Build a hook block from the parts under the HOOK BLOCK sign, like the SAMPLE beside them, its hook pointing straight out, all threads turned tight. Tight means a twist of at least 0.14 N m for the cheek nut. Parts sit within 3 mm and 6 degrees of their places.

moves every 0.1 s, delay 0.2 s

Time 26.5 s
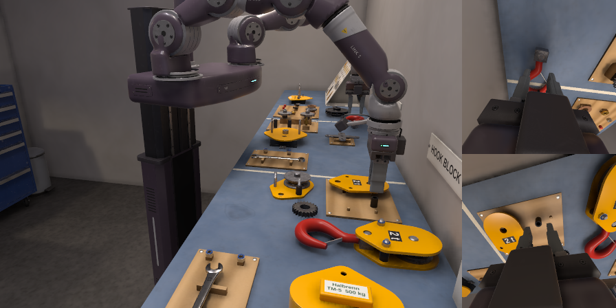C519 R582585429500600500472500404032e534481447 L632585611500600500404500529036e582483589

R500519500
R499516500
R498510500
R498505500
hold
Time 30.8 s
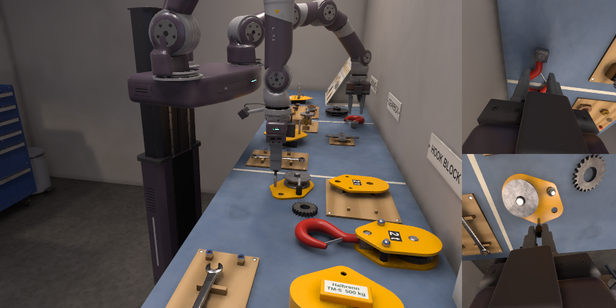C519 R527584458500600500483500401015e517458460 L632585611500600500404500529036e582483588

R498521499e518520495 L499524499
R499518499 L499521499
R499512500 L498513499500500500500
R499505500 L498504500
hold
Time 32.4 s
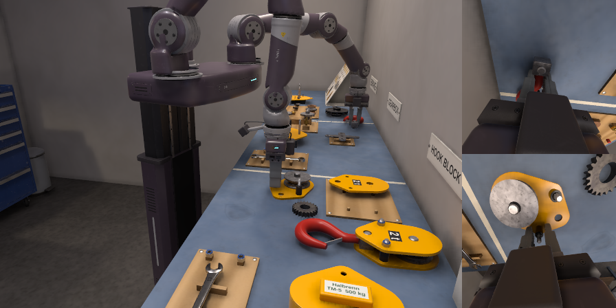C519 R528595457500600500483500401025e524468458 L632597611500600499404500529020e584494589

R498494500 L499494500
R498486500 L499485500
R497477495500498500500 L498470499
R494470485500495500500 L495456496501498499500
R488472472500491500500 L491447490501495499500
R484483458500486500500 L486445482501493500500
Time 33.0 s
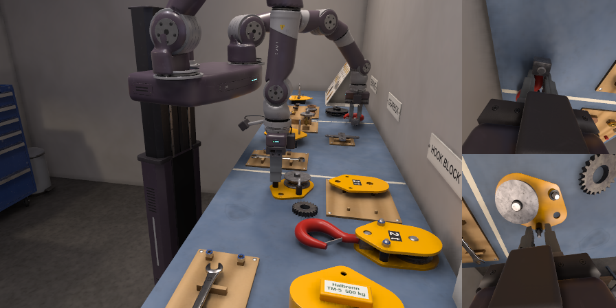C519 R528590457500600500484500401025e522463458 L632592611499600499404500529020e583489589

R482492448500483500500 L481452474501489500500
R482496444500481500500 L476463467501485500500
R483497444500481501500e480500461 L473475462500483500500
R483498444499481501500e473502467 L471484461500482500500
R483497445500482500500 L469491461500481500500
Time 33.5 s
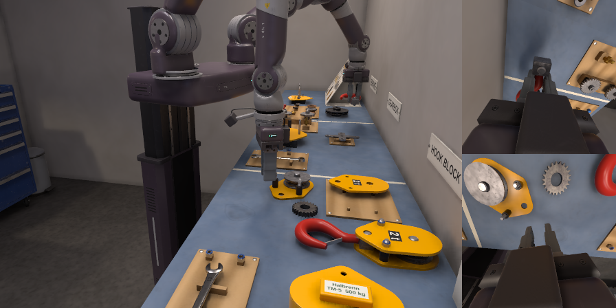C519 R520582435501600500510500401025e513455439 L624569600500600500401500511020e577462582

R481498445500482500500 L469495461500481500500
R481500446499482500500 L469497460501482500500
R481501446499482500500 L470497460501482500500
R481501447499482500500 L470497460500481500500
R482502449499482500500 L470497460500481500500
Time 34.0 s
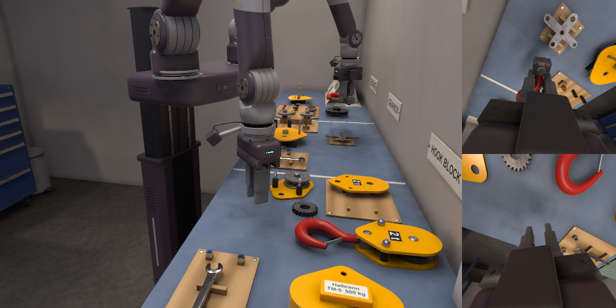C519 R511581406500600501543501410025e500457422 L608565579500600500403500476020e571449570

R483504454499484501500 L469497460500482501500
R485506460499486501500 L469498460500482501500
R489509472499490500500 L470498461501482500500
R494513486499495500500 L469498461501481501500
R498511495 L469497461500481501500
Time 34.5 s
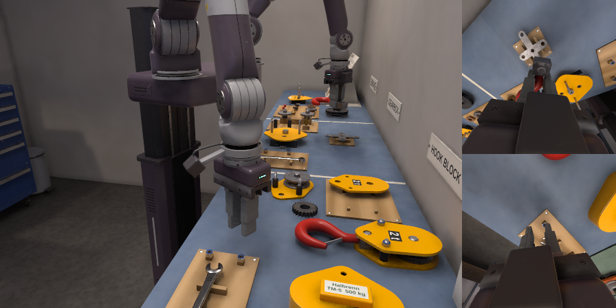C519 R503583381500600501568501427025e490464410 L593565557501600499417500444020e566443557

L470498462500482501500
R499500501 L469498462500482501500
L469498462500482501500
L469498461500482501500
L469497461500482501500
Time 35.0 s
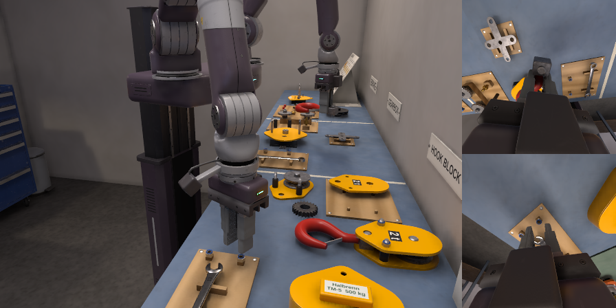C519 R502587377500600500572500430025e489468408 L578565535501600500443501418020e559440541

L469497461500482501500
L470498462499483501500
L469499462499482501500
L469498462500482501500
L469498462500482502500
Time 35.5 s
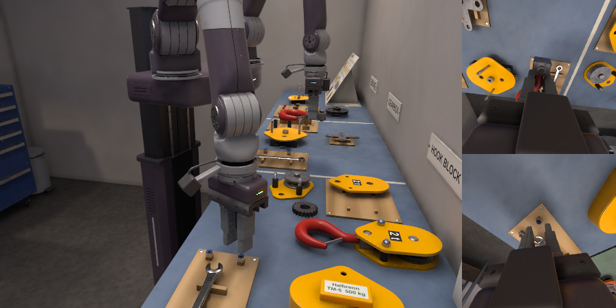C519 R502587377500600500572500430025e489468408 L562565513502600500475501403020e548440525

L469498462500482502500
L469498462499482501500
L470497462499482501500
L469497462500482502500
L469497461499481502500
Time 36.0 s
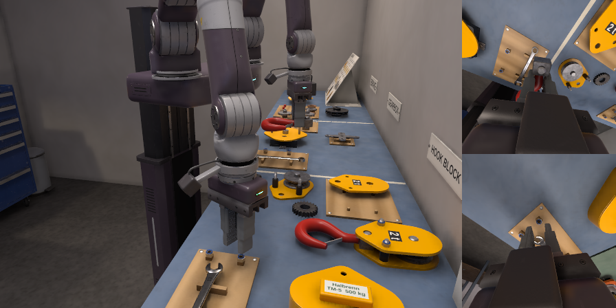C519 R502587377500600500572500430025e490468408 L547565492502600501510501401020e535441512

L469498461499481501500
L470498462499482502500
L470500461499482502500
L470503462499481501500
L470508463499482501500
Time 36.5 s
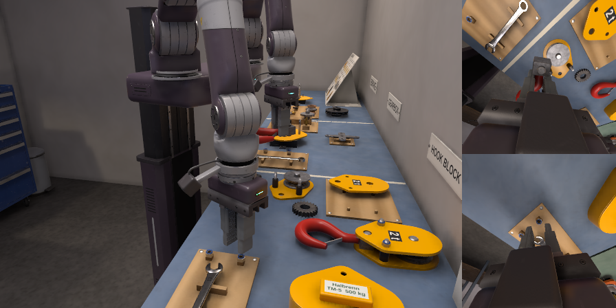C519 R502587377500600500572500430025e490468408 L531566471502600501544500410020e523446502

L473515466498484502500
L479521473498487502500
L486526483498492501500
L492525491498496501500
L496519497
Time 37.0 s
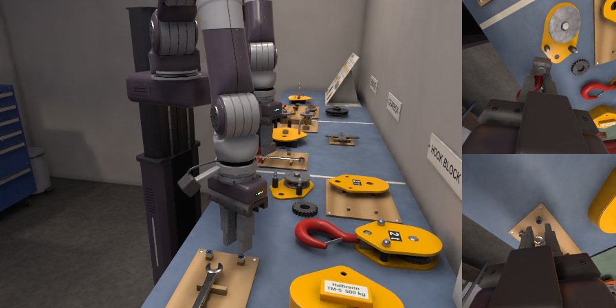C519 R502587377500600500572500430025e490468408 L518573452502600502570500428020e514458490

L498510500
L499503501
L499498501499500501500
hold
hold
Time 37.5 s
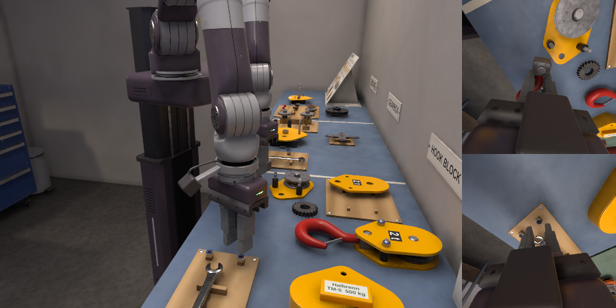C519 R502587377500600500572500430025e490468408 L516583450502600501572500431020e513466486

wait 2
R501498503 L499497502499500502500
Le501497494
L500497502
Le499496495
hold
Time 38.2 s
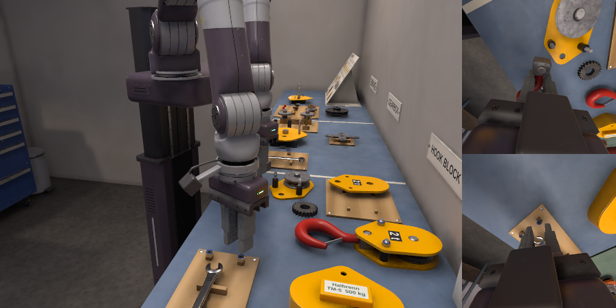C519 R502587377500600500572500430025e490468408 L516583450500600501572501431020e514466486

L500497500
L506500496498499500500
L513503491
L519508485499498501500
L522512482
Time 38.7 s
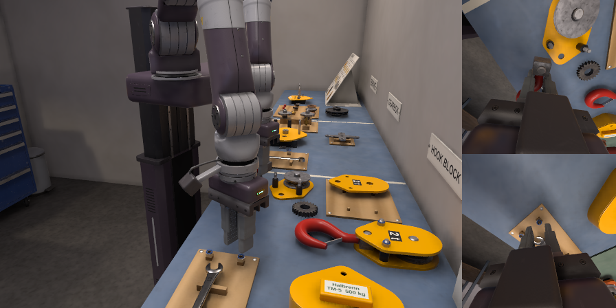C519 R502587377500600500572500430025e490468408 L517584449501600501573500431020e514466485

L517516485498499501500
L510517492
L503513498
L500508500
L499505501
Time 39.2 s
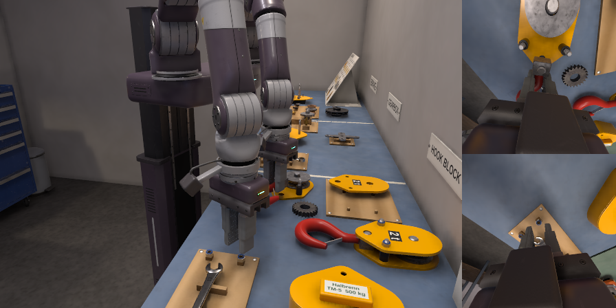C519 R502587377500600500572500430025e490468408 L526593441500600501574500433020e520477481

L499503501
L499501501
hold
hold
hold
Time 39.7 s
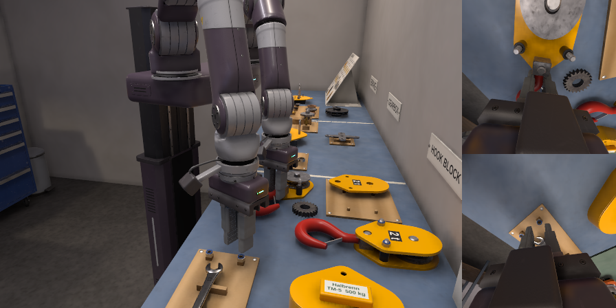C519 R502587377500600500572500430025e490468408 L526597441501600501574500433020e521481480

L499499500500500500514
hold
hold
hold
hold
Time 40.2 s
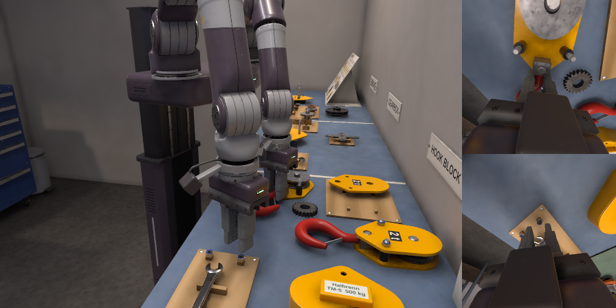C519 R502587377500600500572500430025e490468408 L526597441501600502574500433020e521482480

L500499502
L500494502
L500486502
L502475503499501500500
L507464504500503500500
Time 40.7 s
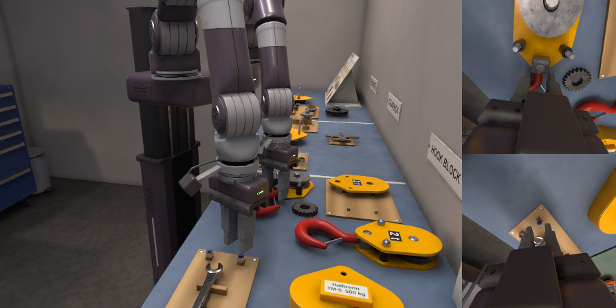C519 R502587377500600500572500430025e490468408 L526595441501600501574500433034e521481480

L518464504500508500540
L532473506500514500540
L540484507501518500540
L543491506501519500520
L543495506500519499500
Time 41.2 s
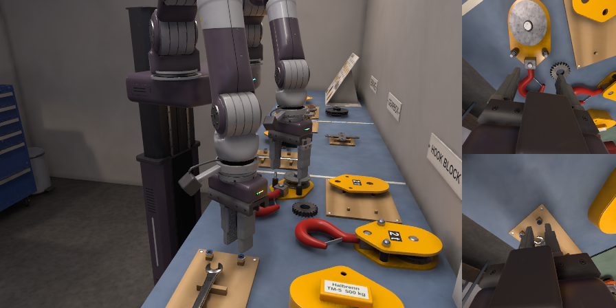C519 R502587377500600500572500430025e490468408 L537580442500600500563500422089e525468485

L542497507500519499500
L541498507500518499500
L542499507500519500500
L543499507500519500500
L543499507500519499500
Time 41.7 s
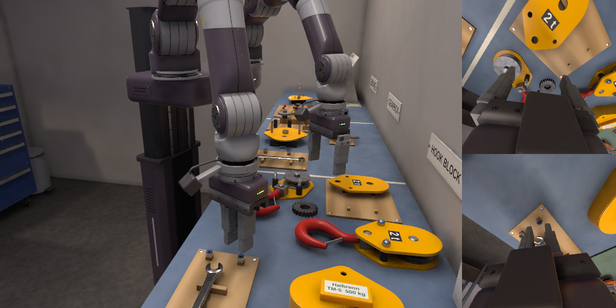C519 R502587377500600500572500430025e490468408 L560578445500600500532500405094e539469488

L542500507500519499500
L542501506500519499500
L540502506500518499500
L536504506500516499500
L527508505500512499500
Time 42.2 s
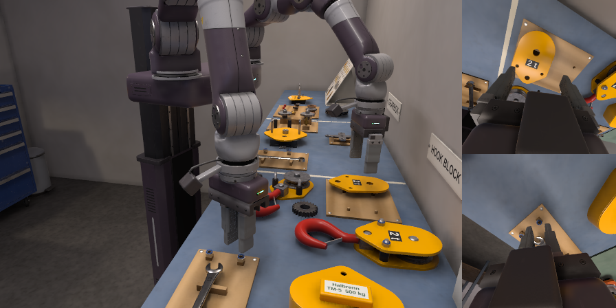C519 R502587377500600500572500430025e490468408 L583579448500600500496500400094e552475492

L513511503499506499500
L503510502
L499504501500500500500
L499500501
hold
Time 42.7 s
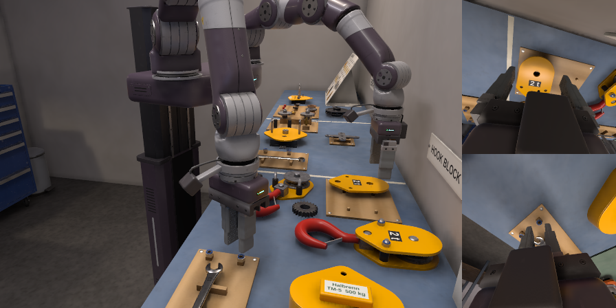C519 R502587377500600500572500430025e490468408 L593584450500600500481500402094e559483494

hold
L503507502
L507516502
L507523502
L504525502499500499500
L497519503
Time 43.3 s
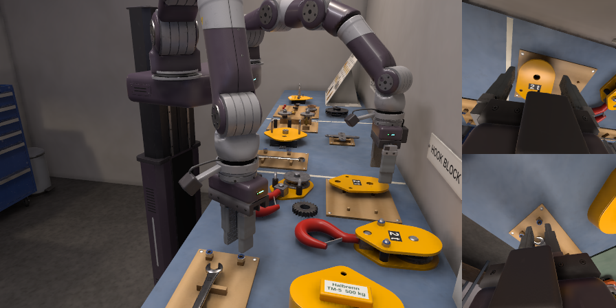C519 R502587377500600500572500430025e490468408 L594587450500600500481500402094e560488494

L490510504
L487503503
L487501504
L492499503
hold
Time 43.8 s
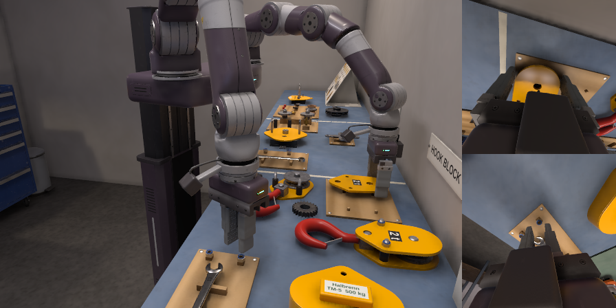C519 R502587377500600500572500430025e490468408 L592596450501600500481500402094e559493493

hold
L500499502500500500460
L499499502500500500460
L499499502500500500460
hold
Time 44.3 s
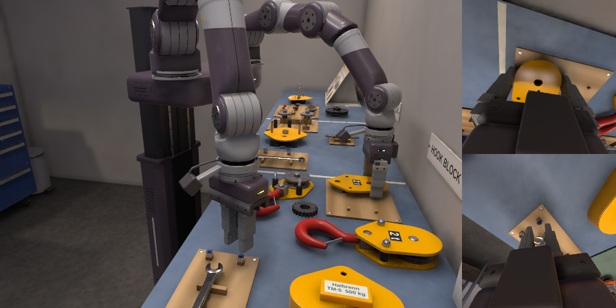C519 R502587377500600500572500430025e490468408 L590596451501600500481500402093e558492493

hold
hold
L499491501
L498482501500499500500
L491472503500494501500
L482468507500488501500
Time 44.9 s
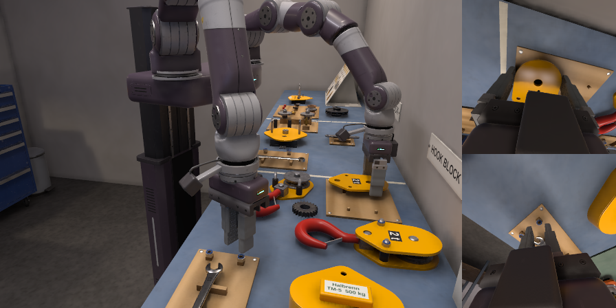C519 R502587377500600500572500430025e490468408 L590594451501600500481500402093e558491493

L476473509500484500500
L473482509500483501500
L472490509500482501500
L472493509500482501500
L472495509500482501500
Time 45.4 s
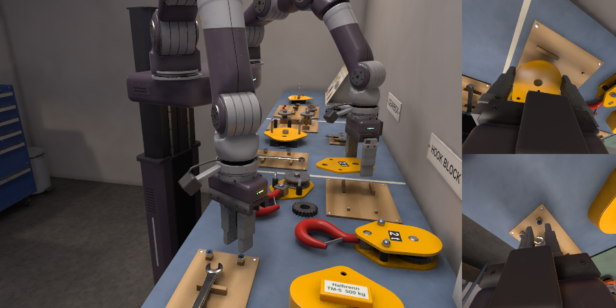C519 R502587377500600500572500430025e490468408 L579583454501600499507499400093e553475494

L472496509500482501500
L473497509500482501500
L472497509500482501500
L472498510500482501500
L473499510500482501500
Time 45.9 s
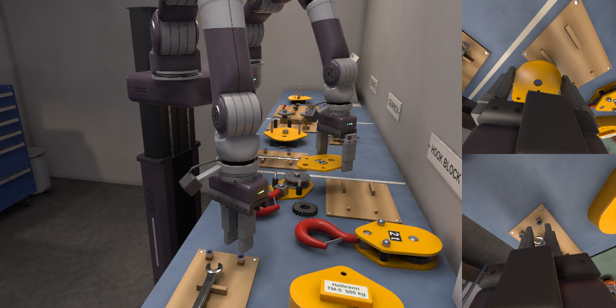C519 R502587377500600500572500430025e490468408 L564582458501600500541499409093e545467493

L473500509500482501500
L473500508500483501500
L473502509500483501500
L476505508500484501500
L485508506500491500500
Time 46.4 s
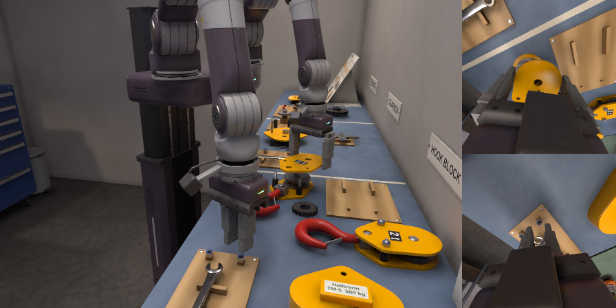C519 R502587377500600500572500430025e490468408 L550583462501600501569500427093e537463492

L494510504499497500500
L499506501
hold
hold
hold
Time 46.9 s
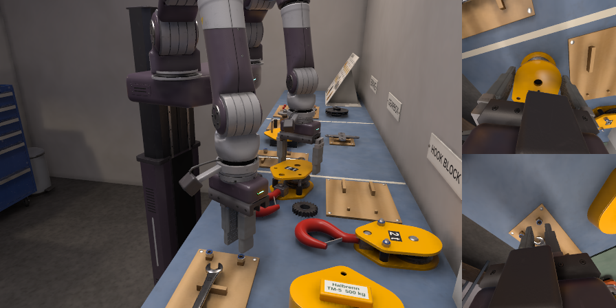C519 R502587377500600500572500430025e490468408 L545587464501600501577499436093e534466490

L498500501499499501500
L498503501
L499505501
R500500502 L500505501
R501508503 L500506501
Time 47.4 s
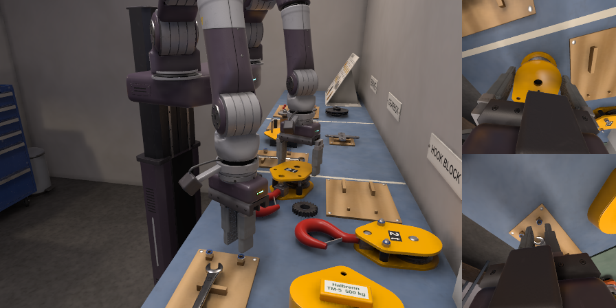C519 R502587377500600500572500430025e490468408 L544589464501600500578500437093e534467490

R502516504 L499506501
R502517503 L499506501
R501514501 L499505501
R500508502
hold
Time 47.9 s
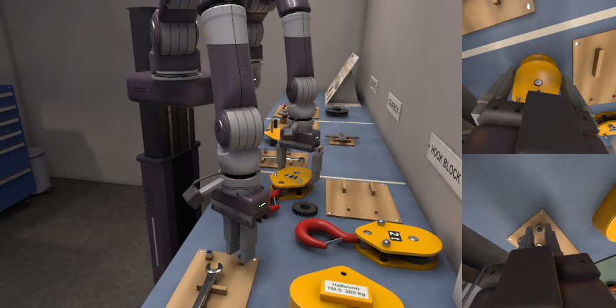C519 R503593378500600500572500430025e491473407 L544593463501600500578500437093e535470489

hold
R499499501499500500475
hold
hold
hold
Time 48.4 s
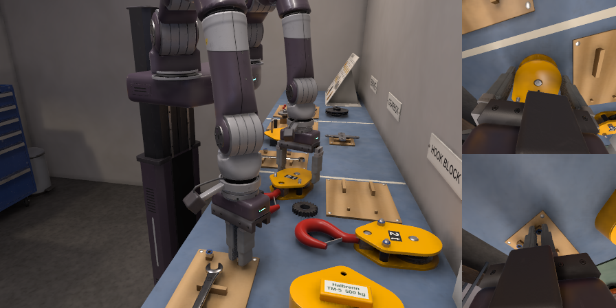C519 R503595378500600500572500430012e491475406 L544593463501600499578499437093e535471489

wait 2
L499501502501500500510
hold
R500494502 L502499505
R500485502 L508498511500500501500
R501473507500497500500 L510490513
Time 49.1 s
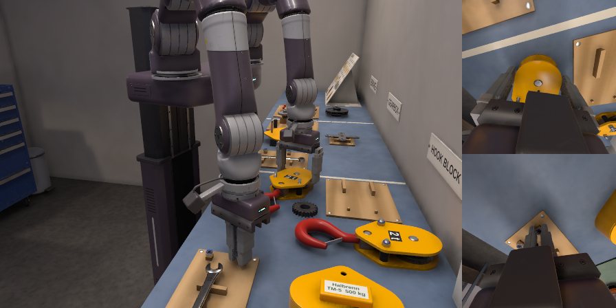C519 R503595378500600500572500430012e491475406 L544594464501600500578499437094e535471488

R504463515500492500500 L507477511499501500500
R507463524501488500500 L503472507497505500500
R508471531501484500500 L501479503495511502500
R509481535501482500500 L501488501493514502460
R511488536500481500500 L502493501491516501460
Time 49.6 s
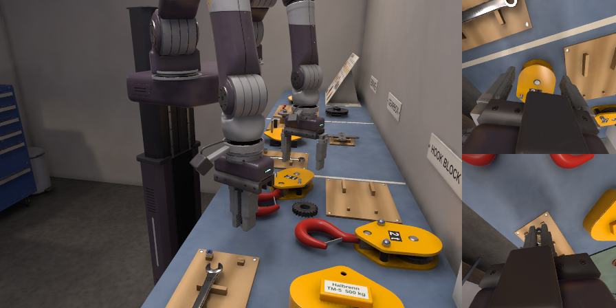C519 R505580385500600499580499440012e491461413 L548585468500600497574498433094e537463493

R511493535500480500500 L502495501490517501460
R511496536501480500500 L501496502490517501460
R510498537501481500500 L500496502490516500464
R510499537500481500500 L501496502490516499500
R510499536500481500500 L500497502490516499500
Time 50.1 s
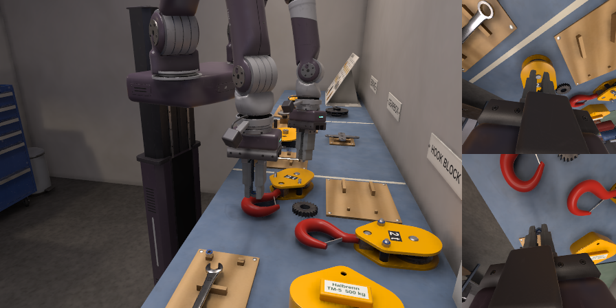C519 R511575404500600500596500473012e496453423 L548582468494598481552487415000e538461503

R510499536501481500500 L501498502490516499500
R511499536501481500500 L501499502490516498500
R511499536500481500500 L501499503490516497500
R510499536500481500500 L501498503489515497500e500509516
R511499536500481500500 L500498502489515497500
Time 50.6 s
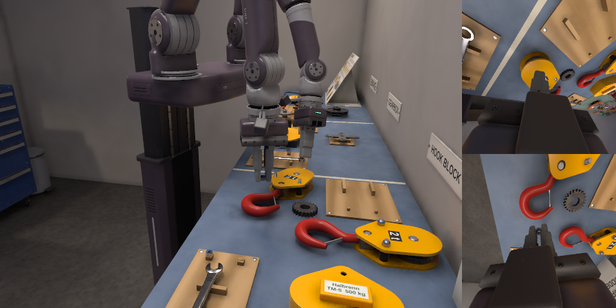C519 R517575423500600500600500509012e504450433 L549581468488593465524469408000e536467517

R510500537501481500500 L500498502489515496500e502508511
R511500536500481500500 L501498502489515495500e504505507
R510501536500481500500e516501524 L501499501488514494500e505506507
R510502536500481500500 L501499502488514494500
R509504535500481500500 L501498502488514494500
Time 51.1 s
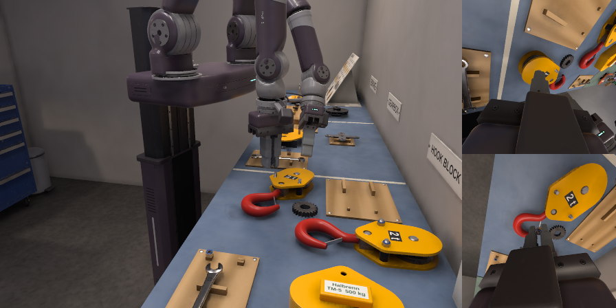C519 R522575441500600499590501544012e511449446 L550581468483585450496449414000e537471524

R508507534500482500500 L500500502489513494500
R506509527501487499500 L501500502488513493500
R502513514501494499500 L501499501488512492500e512505500
R500512505501498500500 L501500501488512492500e513506499
L500501501488512492500e513509500
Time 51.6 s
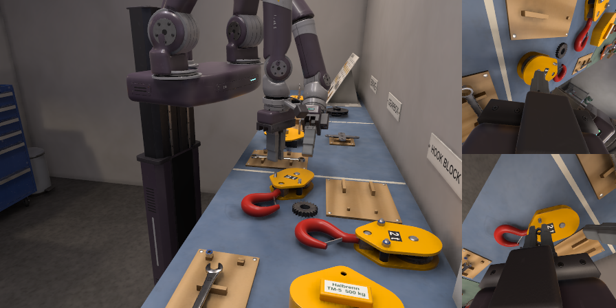C519 R527578457500600500573500568012e516451460 L551580469478574437470433432000e540475527

R499500500 L501504501489510493500
L500509502492506495500e510514498
L499508502495503497500
L499504501
hold
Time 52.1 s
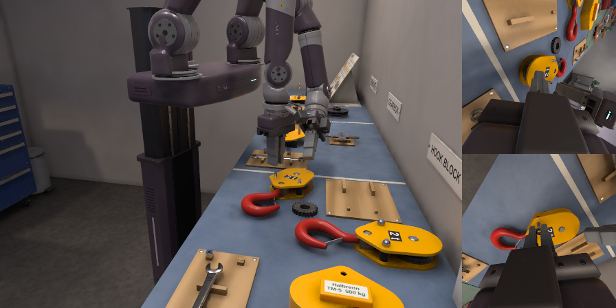C519 R527580458500600500572500569012e519454460 L551583469475565428452427451000e547480527

hold
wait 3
R499500500 L499500500
hold
R499500500
hold
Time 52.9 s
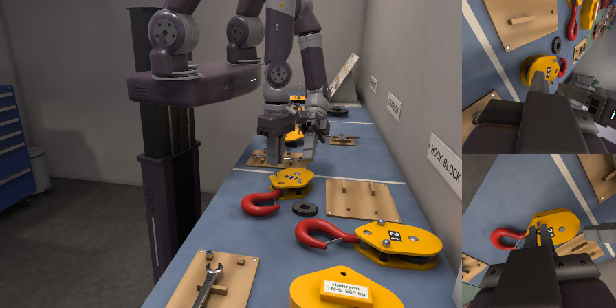C519 R527581458500600500572500569012e519454459 L551584469475564427451427452000e547481527

hold
R499506499499500500500
R500512498498500499500 L499499500
R500512499 L497502497
R499509500 L494506495
R499507500 L495508495e503506491
